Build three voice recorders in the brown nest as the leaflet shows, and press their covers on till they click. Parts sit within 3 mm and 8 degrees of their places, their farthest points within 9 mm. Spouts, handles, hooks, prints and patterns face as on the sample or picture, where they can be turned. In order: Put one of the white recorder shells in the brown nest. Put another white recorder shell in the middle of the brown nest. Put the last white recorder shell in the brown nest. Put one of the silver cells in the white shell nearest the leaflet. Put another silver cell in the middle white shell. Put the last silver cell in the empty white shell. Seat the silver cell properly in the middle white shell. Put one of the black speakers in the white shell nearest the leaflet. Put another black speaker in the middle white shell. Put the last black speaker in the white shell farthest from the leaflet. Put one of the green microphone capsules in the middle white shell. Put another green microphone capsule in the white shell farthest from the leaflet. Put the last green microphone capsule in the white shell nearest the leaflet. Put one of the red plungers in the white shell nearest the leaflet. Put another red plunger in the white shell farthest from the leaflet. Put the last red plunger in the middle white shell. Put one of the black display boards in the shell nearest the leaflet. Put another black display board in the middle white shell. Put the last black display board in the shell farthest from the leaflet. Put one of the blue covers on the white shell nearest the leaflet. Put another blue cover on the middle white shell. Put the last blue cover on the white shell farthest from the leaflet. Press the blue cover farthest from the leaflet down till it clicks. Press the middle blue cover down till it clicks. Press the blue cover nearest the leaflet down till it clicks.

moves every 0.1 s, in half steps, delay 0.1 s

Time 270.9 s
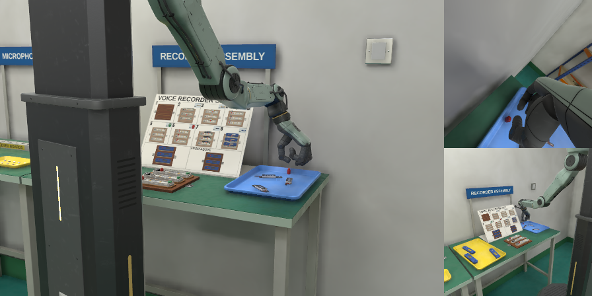C511 R561592636482598507592520468005t522539628i524574631m508552590r487548579e497516566

R492514499
R498512500500502502500
hold
hold
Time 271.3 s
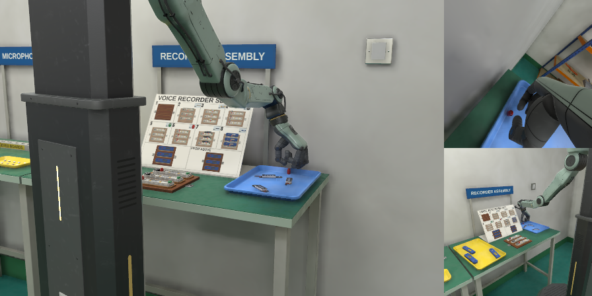C511 R559595636480597510588522459005t522539628i524574631m508552590r487548579e497514567

hold
hold
R500492500
R502484500500498500500
R508488500498490498500
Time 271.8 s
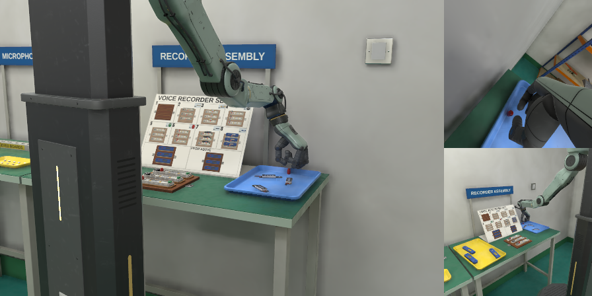C511 R559594636480597510588523459005t522539628i524574631m508552590r487548579e497514567

R516494501499480494500
R524498503498464491500
R530500504496450487500
R528500505499442484500
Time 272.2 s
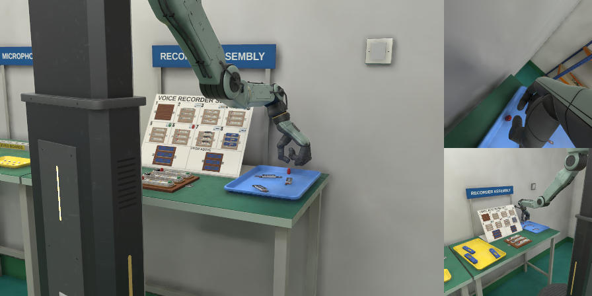C511 R562592636482598505595519474005t522539628i524574631m508552590r487548579e497516565

R521498506501438482500
R511498504503436482500
R506500503505438483500
R499502504507440485500
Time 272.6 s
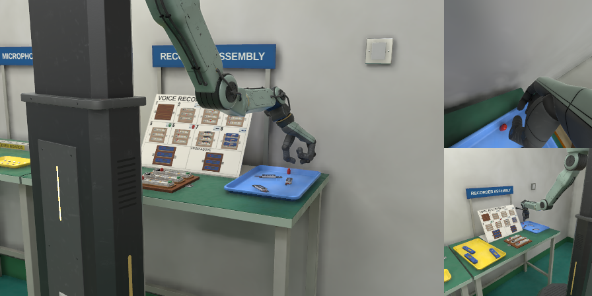C511 R568592637494600499598506520005t522539628i524574631m508552590r487548579e494523557

R495500503509440485500
R491500502510446488500
R489500502510452490500
R489500502510454492500
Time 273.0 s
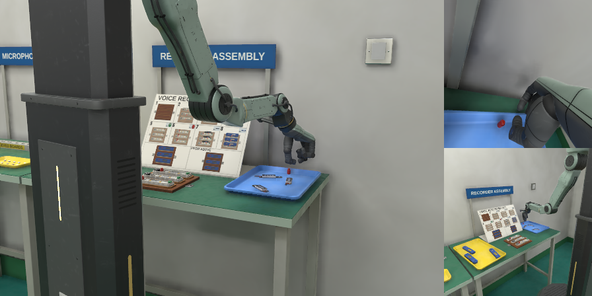C511 R567592638505600503579494560005t522539628i524574631m508552590r487548579e490530546

R489502502509454494500
R492502500511456494500
R492502500511458496500
R492500500511460496500
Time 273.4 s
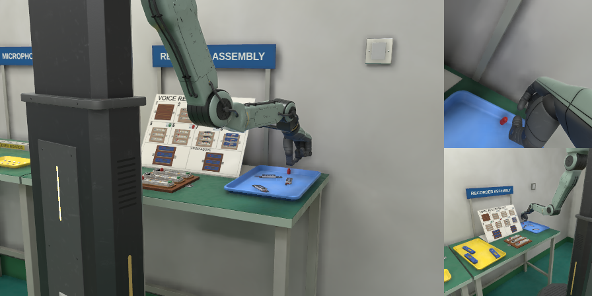C511 R565592639509599512553485583005t522539628i524574631m508552590r487548579e491532541

R493500503511460498500
R494500501513458498500
R496500501513456498500
R498502502512456500500
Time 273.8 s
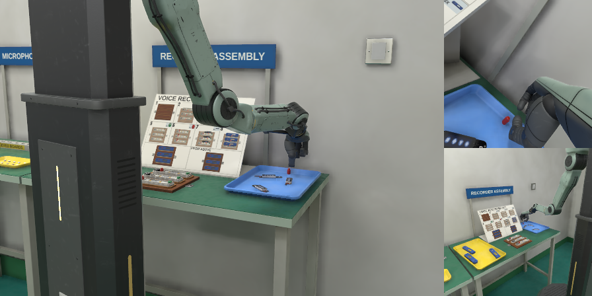C511 R564592639506597523524477594005t522539628i524574631m508552590r487548579e495531539

R502500502512460502500
R502500500510466502500
R502502500506476501500
R502508500
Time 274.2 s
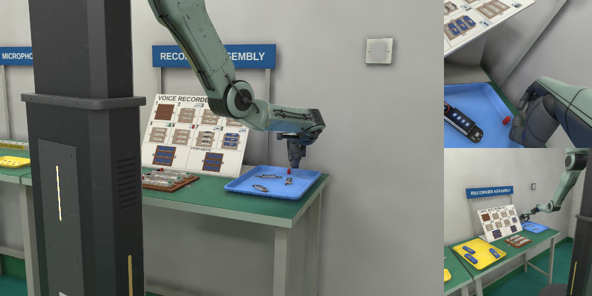C511 R563593640499595531495468595005t522539628i524574631m508552590r487548579e505525543

R500510500
R498506500500500500500
hold
hold
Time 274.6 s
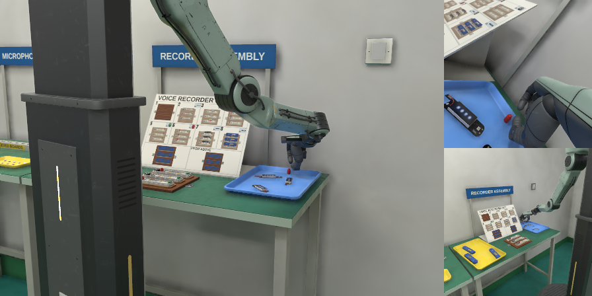C511 R563594640497595532491467594005t522539628i524574631m508552590r487548579e508522544

hold
hold
R498494500
R498488500500502500500
R498490500496512499500
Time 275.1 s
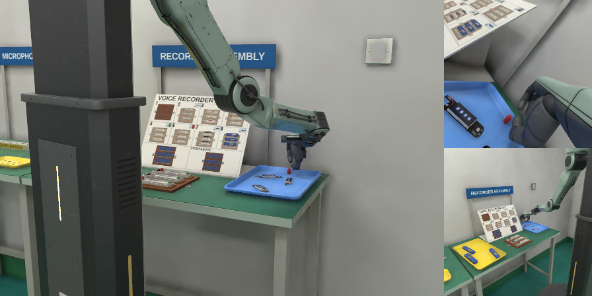C511 R563593640497595533491467594005t522539628i524574631m508552590r487548579e508523544

R498498500492524500500
R498500500490534500500
R500498498490542500500
R502498498489544502500
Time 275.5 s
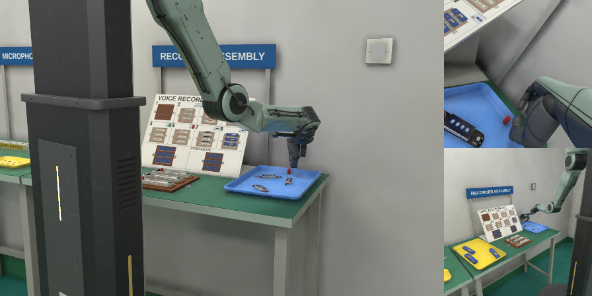C511 R563593640502596527507473596005t522539628i524574631m508552590r487548579e501528541

R504498499489542502500
R506500499489542502500
R506500499489542504500
R506500499489542504500
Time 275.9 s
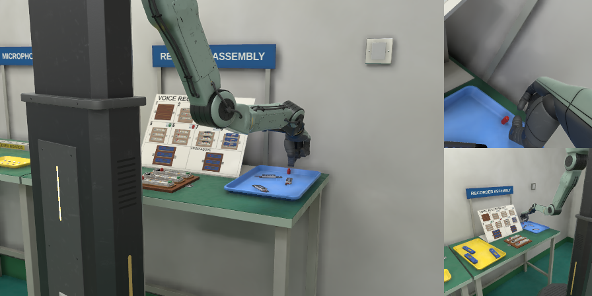C511 R565592639507598517542482589005t522539628i524574631m508552590r487548579e493532539

R508500500491542504500
R508500500491542506500
R510498500490544508500
R511500498490548508500
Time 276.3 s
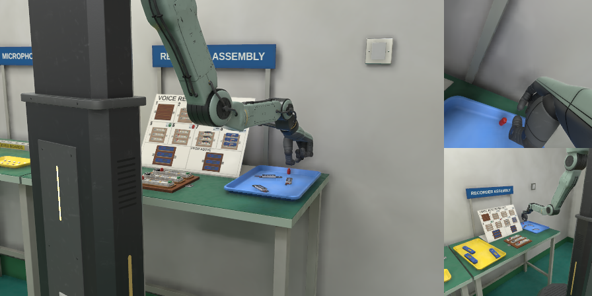C511 R567592638506600508569490571005t522539628i524574631m508552590r487548579e490531543

R507500497490552510500
R507500497491556513500
R504500499493560515500
R498500498493560515500
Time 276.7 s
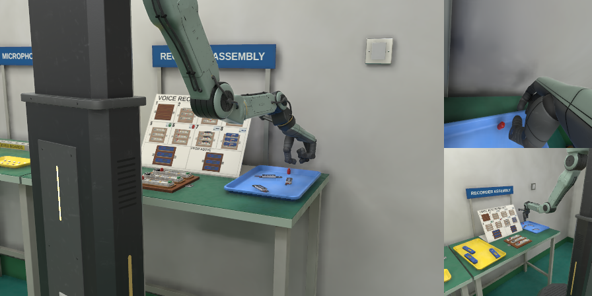C511 R568592637499600501593501538005t522539628i524574631m508552590r487548579e492527550

R493500497495560515500
R485500495497562518500
R477500494499560518500
R471500494501558516500
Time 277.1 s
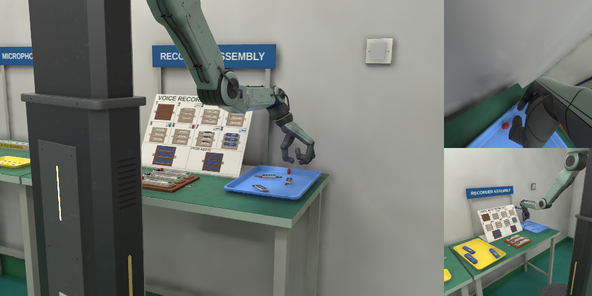C511 R565592636487599502599513491005t522539628i524574631m508552590r487548579e495520561

R470502496502548513500
R474504497500534510500
R482510497501520506500
R492514499499508504500
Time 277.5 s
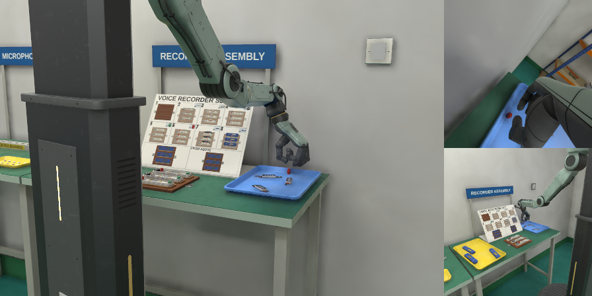C511 R559593636480598509589522461005t522539628i524574631m508552590r487548579e497515567

R498512500
hold
hold
hold
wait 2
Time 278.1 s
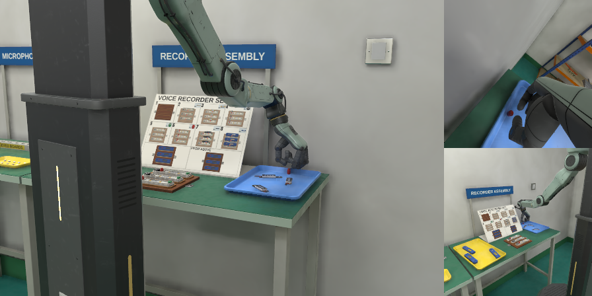C511 R559595636479597509588523459005t522539628i524574631m508552590r487548579e497514568

R503506505
R504512509
R504518511
R502524509
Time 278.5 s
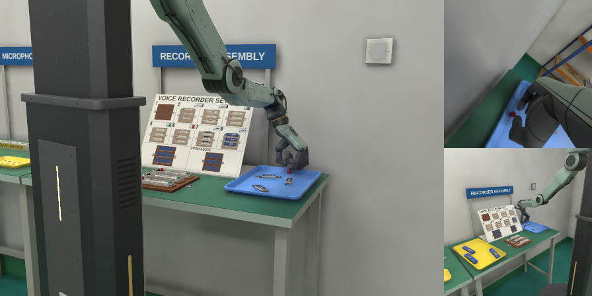C511 R559597637479597509588523459005t522539628i524574631m508552590r487548579e498512569

R501518504
R502510500
R500506500
hold
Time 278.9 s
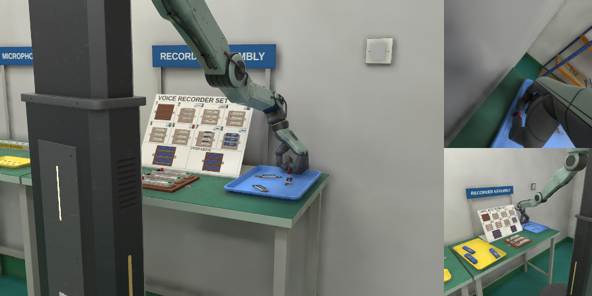C511 R560600638479597509588523459005t522539628i524574631m508552590r487548579e500508573

hold
Rt500501500i500498500
Rt500504500i501495500
hold
Rt500504501i501495500
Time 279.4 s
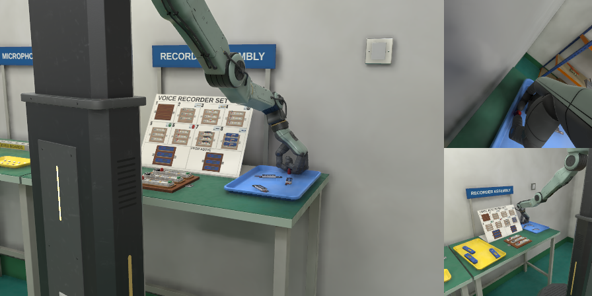C511 R560600638479597509588523459002t522541628i524571631m508552590r487548579e500507573

Rt500499500i500499499
R500500500t500500499i500498498m500500497r500500498
Rm500500496r500500496
Rt500503499i500497499
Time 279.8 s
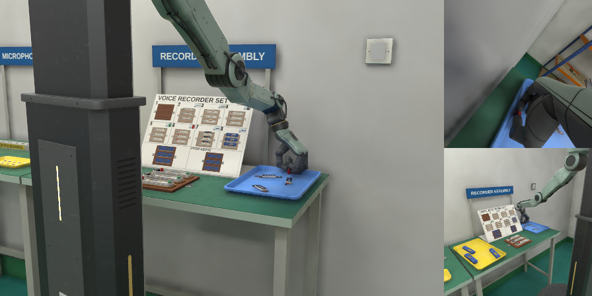C511 R560600638479597509588523459001t522541629i525570630m508552588r487548578e500507573

Rm500500496r500500497
Rr500501498
Rm500500497r500501498
hold
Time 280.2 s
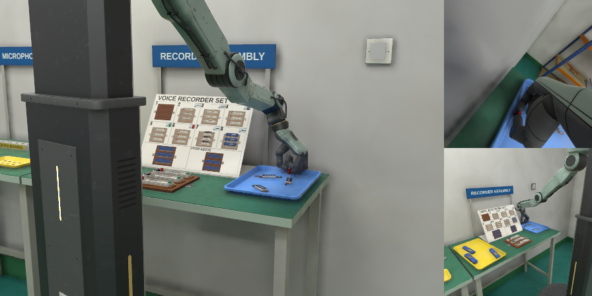C511 R560600638479597509588523459000t522542629i524570631m508552584r487549574e500507573

R500498500
R500498498
R503498494
R507500487
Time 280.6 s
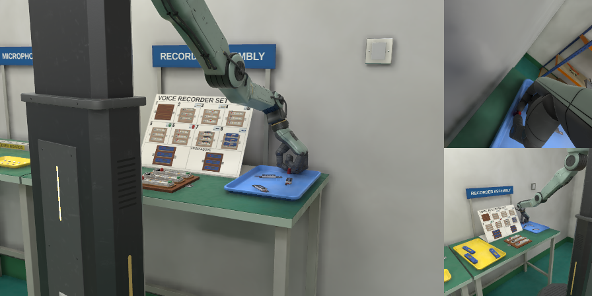C511 R560600638479597509588523459000t522542629i524570631m508552583r487549574e500508573

R512500478
R519500473
R520500469
R518500469
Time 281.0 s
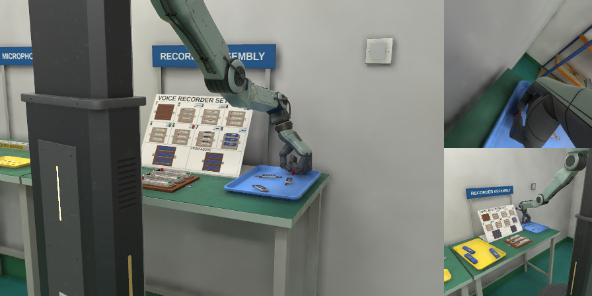C511 R563600633479597509588523459000t522542629i524570631m508552583r487549574e500511568

R515502476
R509502487i500498499
R503500494t500501500i500499500
Rt500499500i500501500
